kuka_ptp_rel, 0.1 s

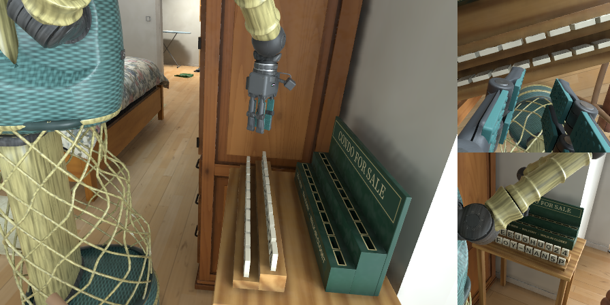R joints 134 43 29 122 107 53 -81, 615 -257 299, -1 0 -100, -68 -74 1, 30. Torso joints 772. Base. Camera 406 -1099 581, 13 91 -40, 99 -12 6

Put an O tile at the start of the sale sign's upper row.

PTP_REL {A1 -0.56, A2 -0.89, A3 -0.23, A4 0.04, A5 -0.22, A6 -1.03, A7 4.30}
GRIP(30.7)
